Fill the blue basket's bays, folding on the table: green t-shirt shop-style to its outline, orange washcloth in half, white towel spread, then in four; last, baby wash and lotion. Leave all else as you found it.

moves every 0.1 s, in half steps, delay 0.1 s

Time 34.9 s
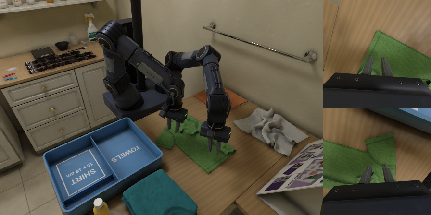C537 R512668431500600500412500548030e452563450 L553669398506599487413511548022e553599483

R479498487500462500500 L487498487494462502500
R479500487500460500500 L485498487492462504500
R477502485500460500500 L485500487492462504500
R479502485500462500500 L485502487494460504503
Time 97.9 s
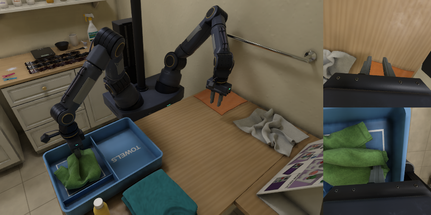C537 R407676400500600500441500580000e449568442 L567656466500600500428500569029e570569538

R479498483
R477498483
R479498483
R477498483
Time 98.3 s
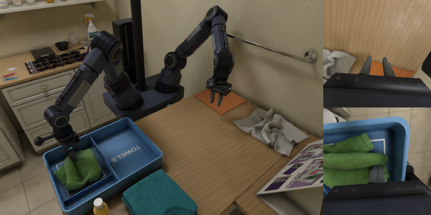C537 R403676396500600500441500581000e448570440 L567656466500600500428500569029e570569538

R477498483
R479496483
R487484489
R496468494
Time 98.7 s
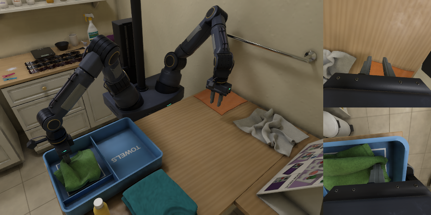C537 R399676392500600500441500581000e445572436 L567656465500600500428500569029e570569538

R502454498e509488518
R506446498e511484521
R514444497
R520442495
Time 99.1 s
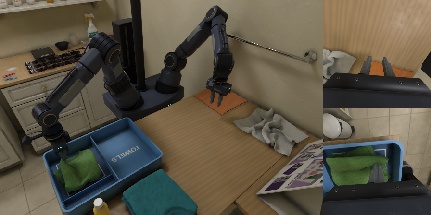C537 R399666391500600500441500581000e447569441 L567656466500600500428500569029e570569538

R528442494
R532446496
R536450498
R534458498
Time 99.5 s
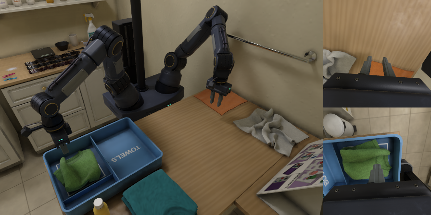C537 R404656390500600500441500580000e449566446 L567656466500600500428500569029e570569538

R532464498
R528472498
R518484501
hold
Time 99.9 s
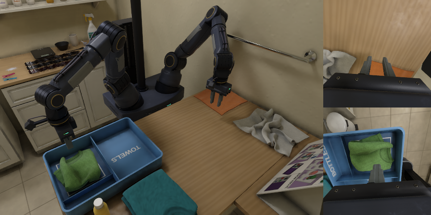C537 R411649389500600500441500581000e451563450 L567656466500600500428500569029e570569538

hold
hold
hold
R491508511
R481518519e498502496
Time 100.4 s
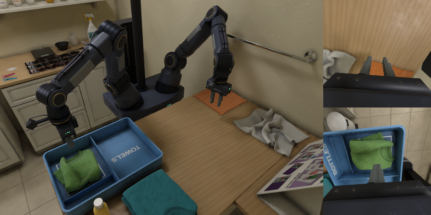C537 R412648389500600500441500581000e452563451 L567656466500600500428500569029e570569538

R473528525
R469536528
R469544528
R471550526
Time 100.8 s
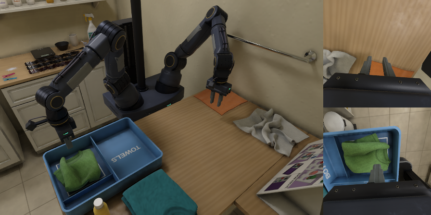C537 R407654393500600500441500581000e450563450 L567656466500600500428500569029e570569538

R473556521
R477558517
R485556511
R488554505
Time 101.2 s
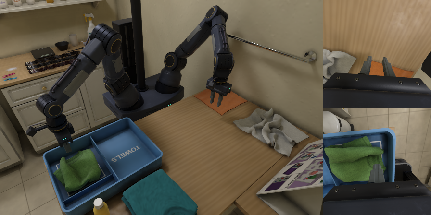C537 R401666397500600500441500581000e446565446 L567656466500600500428500569029e570569538

R492548502
R494538500
R492520494
R483504489
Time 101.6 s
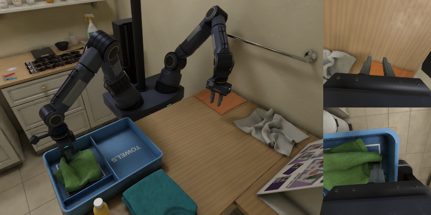C537 R399677398500600501441500581000e444570439 L567656465500600500428500569029e570569538

R479498485
R479498485
R481498487
R483496487e499514484
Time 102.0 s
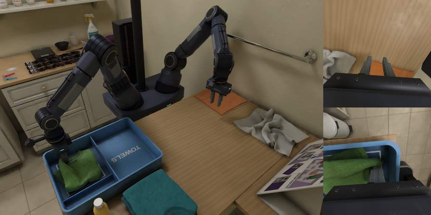C537 R396677395500600500441500581000e443572437 L567656465500600500428500569029e570569538

R483496489
R483498489
R483500489
R485496489
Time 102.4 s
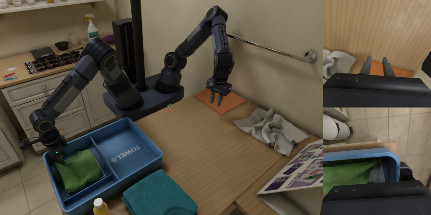C537 R392677392500600500441500581000e442574434 L567656465500600500428500569029e570569538

R494480492
R502462494
R510448493
R520442491
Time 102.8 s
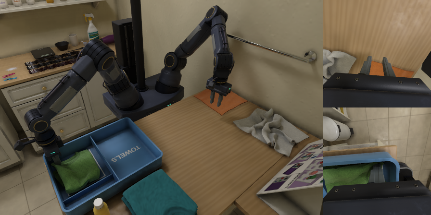C537 R391673390500600500441500581000e441574434 L567656465500600500428500569029e570569538

R533442484
R545446480
R555450473
R559458473e535496510
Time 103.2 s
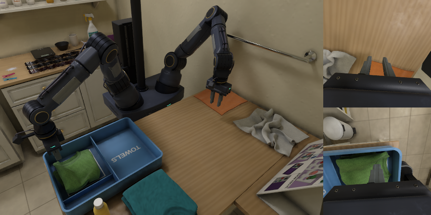C537 R397662386500600500441500580000e444570439 L567656466500600500428500569029e570569538

R562464471
R563470473
R561476473
R557480475
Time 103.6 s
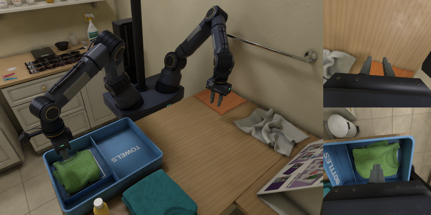C537 R410654380500600500441500581000e451569441 L567656465500600500428500569029e570569538

R549484479
R541488482
R524492491
hold
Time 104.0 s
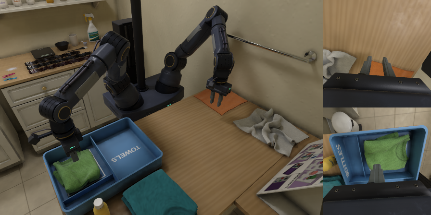C537 R420651375500600500441500581000e455570441 L567656466500600500428500569029e570569538

hold
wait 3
R500500502
R502500504 L502498504 B500498500
R506498506 L506498506 B500497500
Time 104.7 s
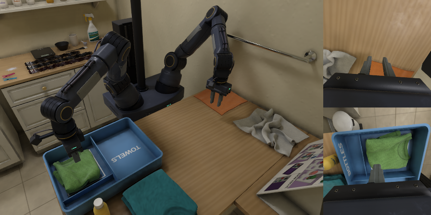C537 R421651374500600500441500581000e456570441 L567656466500600500428500569029e570569539

R506498508 L506498508 B500495500
R509498510 L509500510 B500494500
R509498510 L511500509 B500493500
R511498509 L513500511 B500493500
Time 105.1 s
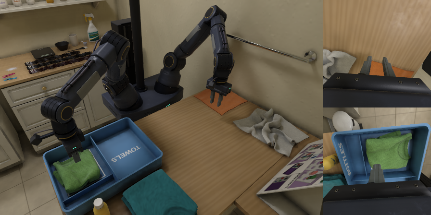C537 R421651374500600500441500581000e455569441 L567656466500600500428500569029e569569539

R515498513 L515498513 B500491500
R515498513 L515498513 B500491500
R515498513 L515498513 B500490499
R515498515e515496511 L517500513 B500490499
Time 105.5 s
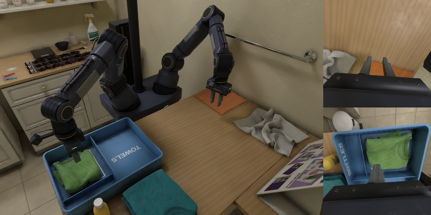C537 R421651374500600500441500581000e453568442 L567656466500600500428500569029e566568538

R517498515 L517500515 B500489500
R517500513 L517498515 B500489500
R519498515 L517498515 B500488500
R517498515 L515498513 B500489500
